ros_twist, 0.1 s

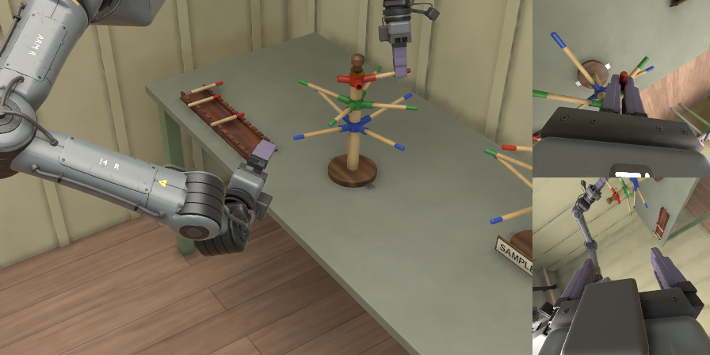R 309 -308 411, 11 98 -18, -33 -14 -93, 94. L 564 291 298, 12 -36 -92, 9 -92 37, 10. Base. Camera 494 -1316 1156, -13 79 -59, 99 14 -3

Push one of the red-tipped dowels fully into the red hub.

right_twist: {linear: {x: 0.000, y: 0.000, z: 0.000}, angular: {x: 0.00, y: 0.00, z: 0.00}}
right_gripper: {position: 0.094}
left_twist: {linear: {x: 0.000, y: 0.000, z: 0.000}, angular: {x: 0.00, y: 0.00, z: 0.00}}
left_gripper: {position: 0.027}
cmd_vel: {linear: {x: 0.000, y: 0.000}, angular: {z: 0.00}}
